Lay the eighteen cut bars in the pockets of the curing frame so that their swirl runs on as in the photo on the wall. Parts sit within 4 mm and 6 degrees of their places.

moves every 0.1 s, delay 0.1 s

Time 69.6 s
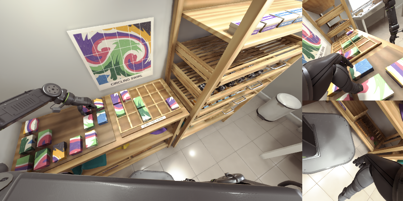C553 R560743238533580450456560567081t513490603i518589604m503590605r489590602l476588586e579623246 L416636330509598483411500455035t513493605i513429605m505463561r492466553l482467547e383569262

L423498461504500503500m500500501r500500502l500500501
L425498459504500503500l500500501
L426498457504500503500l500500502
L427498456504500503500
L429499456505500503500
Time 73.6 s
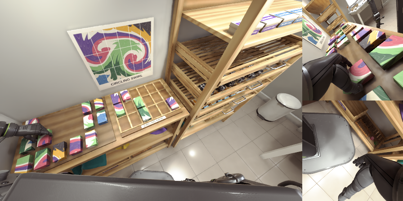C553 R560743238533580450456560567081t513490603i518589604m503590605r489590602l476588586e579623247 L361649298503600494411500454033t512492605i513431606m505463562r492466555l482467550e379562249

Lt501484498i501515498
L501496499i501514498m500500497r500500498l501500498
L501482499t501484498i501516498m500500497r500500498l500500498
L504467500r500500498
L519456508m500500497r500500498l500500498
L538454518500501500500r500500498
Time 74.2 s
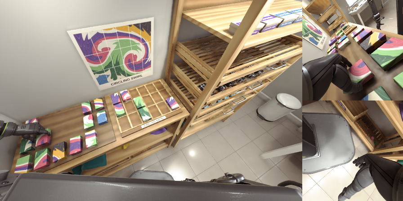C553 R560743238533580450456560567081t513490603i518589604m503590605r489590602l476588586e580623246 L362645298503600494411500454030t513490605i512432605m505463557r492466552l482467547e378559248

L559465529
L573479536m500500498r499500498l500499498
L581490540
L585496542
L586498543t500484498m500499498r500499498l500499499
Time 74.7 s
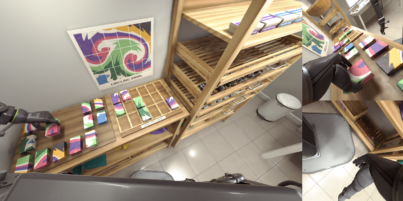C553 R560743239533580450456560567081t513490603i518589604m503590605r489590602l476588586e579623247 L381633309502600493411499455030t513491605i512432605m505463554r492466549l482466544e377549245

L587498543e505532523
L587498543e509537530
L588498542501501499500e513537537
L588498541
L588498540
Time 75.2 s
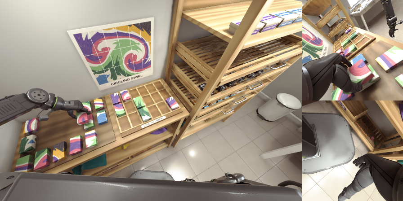C553 R560743238533580450456560567081t513490603i518589604m503590605r489590602l476588586e580623247 L414633326503600493411499455031t512490604i512432605m505462552r492465547l482466543e379561254

L588498539
L588497538501500500500
L589498537
L589498537
L589498537501501500500
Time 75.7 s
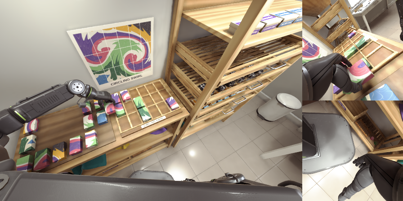C553 R560743238533580450456560567081t513490603i518589604m503590605r489590602l476588586e579623246 L447633342503600493410499456031t512490604i512432605m505462552r492465547l482466543e390575273

L589498536e558518555
L589499535e564513553
L587501534
L581509531
L570518527
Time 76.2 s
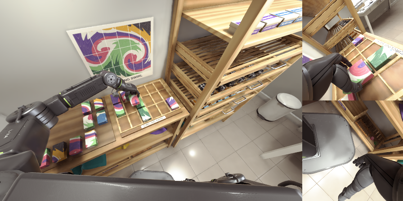C553 R560743238533580450456560567081t513490603i518589604m503590605r489590602l476588586e579623246 L480633357503600493410499457031t512490604i512432605m505462552r492465547l482466543e411583294

L549529518
L527534509
L511528502
L502517499
hold
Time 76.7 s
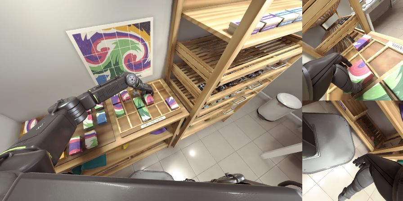C553 R559743238533580450456560567081t513490603i518589604m503590605r489590602l476588586e579623246 L498643364503600493410499457031t512490604i512432605m505462552r492465547l482466543e430587301

hold
hold
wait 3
L499499499
L498499499
hold
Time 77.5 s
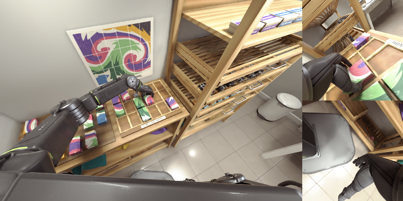C553 R560743238533580450456560567081t513490603i518589604m503590605r489590602l476588586e579623246 L499645364503600494410500457031t512490604i512432605m505462552r492465547l482466543e431588301

hold
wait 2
L500500499500499500500
hold
L501502499
L500504499500499500500
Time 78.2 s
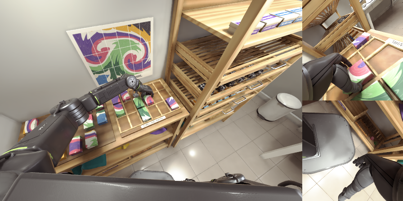C553 R560743238533580450456560567081t513490603i518589604m503590605r489590602l476588586e579623246 L498645364503600493410500456031t512490604i512432605m505462552r492465547l482466543e431588301

L500506499
L500506499
hold
hold
hold
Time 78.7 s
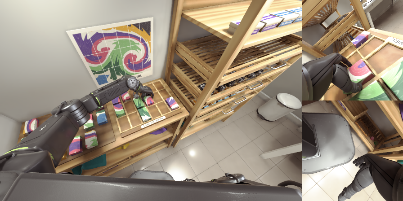C553 R560743238533580450456560567081t513490603i518589604m503590605r489590602l476588586e579623246 L498647364503600493411500455031t512490604i512432605m505462552r492465547l482466543e432589301

Lt501487498i501513498r500499500
L500500499t500495500i500505500
Lt500501500i500499500r500501500
Lt500501500r500501500
Lt500501500i500498500
Lt500501500
L499498499i500499500
L496486498500499500500t500501500
L491472497500497500500
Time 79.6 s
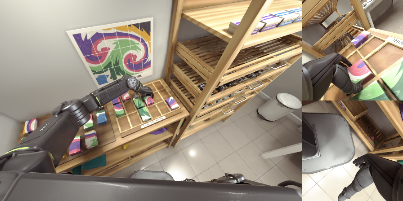C553 R560743238533580450456560567081t513490603i518589604m503590605r489590602l476588586e579623246 L498647364503600493411500455034t512492604i512429605m505462552r492465548l482466543e432589301

L472464492500489499500e460485493
L450466485499480499500
L429477479498471498500m500501504r500500502l500500501
L417487475497464498500t501500500m500502506r500501503l501502503
L411495473497459497500m500501507l500501504
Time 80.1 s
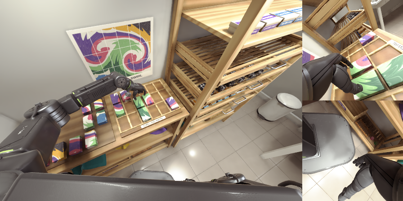C553 R560743238533580450456560567081t513490603i518589604m503590605r489590602l476588586e579623246 L483636360505600494422500437035t512493604i512429605m505463554r492466549l482466544e416585296

L409498472498455497500m500500505r500500505
L408499472498452497500m500500504r500500504l500500502
L409499472499450497500
L409499472499448497500m500500502r500500502l500500501
L409499473499446497500l500500501
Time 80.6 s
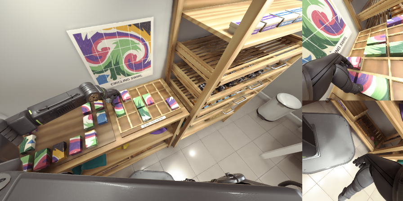C553 R560743238533580450456560567081t513490603i518589604m503590605r489590602l476588586e580623246 L449635350513599497473500404034t512493604i512429605m505464562r492466554l482467548e392580274

L409499473500445498500l500500501
L410499473500444498500l500500501
L411499473501444498500
L411499472502444498500l501500501
L411499472502444498500
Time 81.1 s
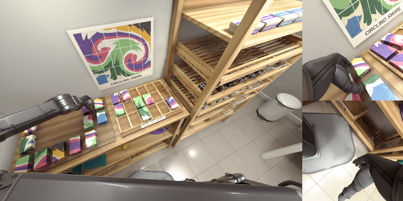C553 R560743238533580450456560567081t513490603i518589604m503590605r489590602l476588586e580623247 L415635340516598507544499410034t513493604i512429605m505464562r492466555l482467549e381568256

L411499472502444499500
L410499472503445499500
L410499471503445500500
L410499471503447500500
L410499471503448500500
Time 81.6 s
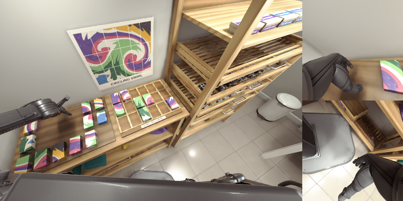C553 R560743238533580450456560567081t513490603i518589604m503590605r489590602l476588586e580623247 L380635330509597520593499462034t513493604i512429605m505464562r492466555l482467550e378557249

L410499471503451501500
L411500471503453501500
L416502473502458501500
L423506475502464501500
L439514480501473501500
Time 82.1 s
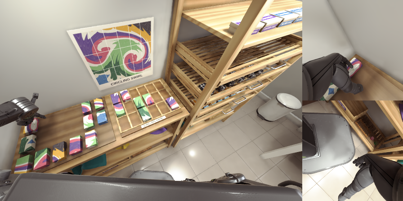C553 R560743238533580450456560567081t513490603i518589604m503590605r489590602l476588586e580623247 L346635319494597526597500523034t513493604i512429605m505464563r492466555l482467550e377555248

L456521484501481501500
L475519490
L488513493500494501500
hold
hold
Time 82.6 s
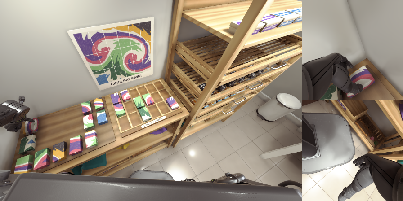C553 R560743238533580450456560567081t513490603i518589604m503590605r489590602l476588586e580623247 L332641314488596525590500543034t513493604i512429605m505464563r492466555l482467550e379562250

hold
hold
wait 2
L501498500
L502498500e500497503
hold
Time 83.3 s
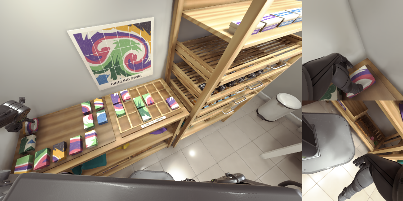C553 R560743238533580450456560567081t513490603i518589604m503590605r489590602l476588586e580623247 L331642314488596525590500543034t513493604i512429605m505464563r492466555l482467550e379563251

hold
hold
hold
hold
L502505499t500502500i500497500
L503512499500499500500t500504500i500495500
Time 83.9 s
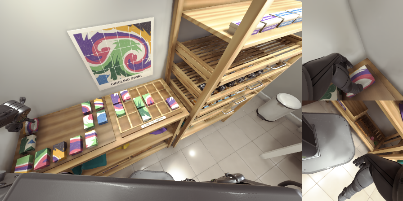C553 R560743238533580450456560567081t513490603i518589604m503590605r489590602l476588586e579623247 L332642314488596525590500543034t513493604i512429605m505464563r492466555l482467550e379562251

L503518498
L502518499
L502514499
hold
hold
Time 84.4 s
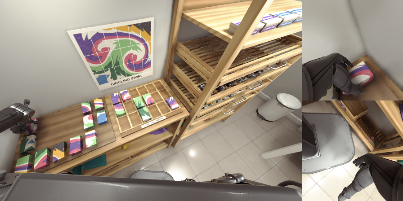C553 R560743238533580450456560567081t513490603i518589604m503590605r489590602l476588586e579623247 L332648314488596524590500544040t512497604i512424605m505464563r492466555l482467550e380566253

hold
hold
Lt500497500i500502500
Lt500495500i500504500
Lt500495500
Lt500496500i500504500
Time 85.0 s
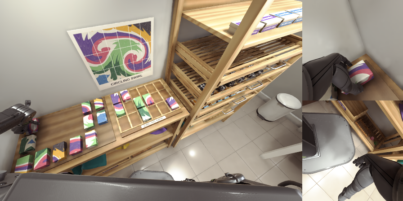C553 R560743238533580450456560567081t513490603i518589604m503590605r489590602l476588586e579623247 L332649314488596524590500544036t512494604i512427605m505464563r492466555l482467550e380567253

Lt500497500i500504500
Lt500497500i500504500
Lt500501500i501500500
Lt501495500i501505500m500500499
Lt501489499i501511499m500500497r500500498l500500498
Lt501484498i501515498
L501496499m500500497r500500497
L501483499t501483498i501516498m500500497l500500498
L504467499500501500500t501484498r500500498
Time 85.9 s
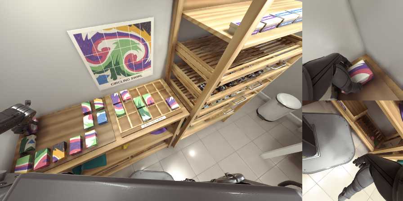C553 R560743238533580450456560567081t513490603i518589604m503590605r489590602l476588586e580623247 L332648314488596524590500544030t513490604i513431605m505464559r492466553l482467548e380567253

L517453503500506500500m500500497r500500498l501500498
L534448508500513500500r500500498l501499498
L554457514498522499500
L570471519496530499500m500500498r500500498l500500498
L581485522494537499500
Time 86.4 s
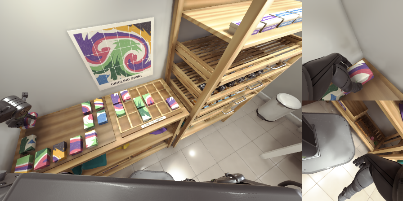C553 R560743238533580450456560567081t513490603i518589604m503590605r489590602l476588586e580623247 L342633318491596525595501531030t513490604i512431605m505464556r492466550l483466545e378555248

L586493524493541499500
L589497524491544500500i502516498m500499499r500499499l500499499
L590499523490547501500
L591499522490549502500
L591499521490551503500m500499499r499499499l500499499
